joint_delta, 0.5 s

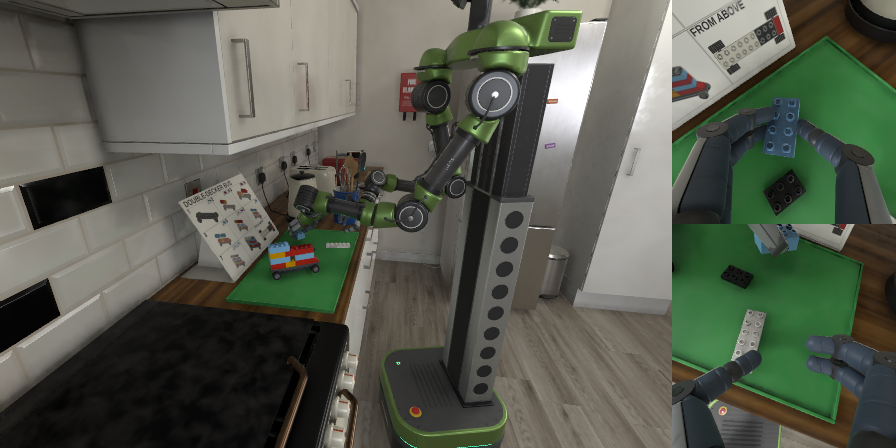R joints -6 -27 129 36 -71 66, 427 -137 975, 67 -3 -74, 16 -97 18, 43, tips 0 -31 130, 12 30 131, -12 29 131. L joints -20 22 78 48 -92 41, 606 -108 976, 44 -49 -75, -83 -54 -14, 23, tips 0 20 144, 12 -18 145, -12 -22 147. Torso joints 729. Base. Camera 557 1092 1460, -8 -93 -35, -100 9 0

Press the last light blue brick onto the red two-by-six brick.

R500501499500500500501t500500500i500500500m500501499 L514388712427602721485t500474488i500520492m500525491 B500500500
